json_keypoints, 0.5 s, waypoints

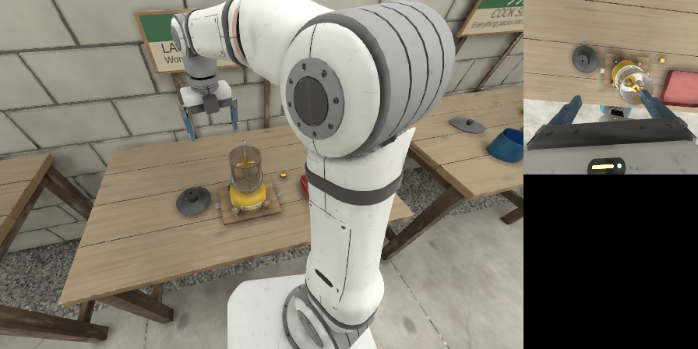R 483 222 340, 0 0 -100, 31 -95 0, 110. Camera 2 141 676, 67 -7 -74, -11 -99 0
{"arm": {"points": [482.8, 221.4, 460.2, 462.7, 283.2, 340.3, 503.5, 160.2, 340.1]}}

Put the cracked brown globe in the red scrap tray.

{"arm": {"points": [477.4, 142.5, 403.7, 457.2, 203.8, 283.6, 498.0, 80.9, 283.9]}}
